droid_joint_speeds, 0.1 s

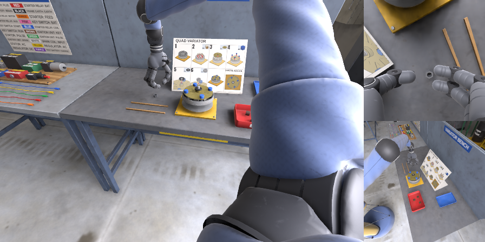R joints -40 138 25 91 -63 34 31, 793 -528 77, -1 0 -100, -10 99 0, 32, tips 0 -28 159, 15 27 160, -15 27 160. Torso joints 537. Base. Head -43 39. Camera 119 -65 483, 57 -53 -63, -68 -73 0

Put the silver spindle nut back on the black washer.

[-0.26, 0.01, 0.10, -0.08, 0.20, -0.12, 0.17, 0.79, 0.000, 0.000, 0.000, 0.000, 0.000, 0.000, 0.000, 0.000, 0.000, 0.000, 0.000, 0.000, 0.00, 0.00, 0.00]
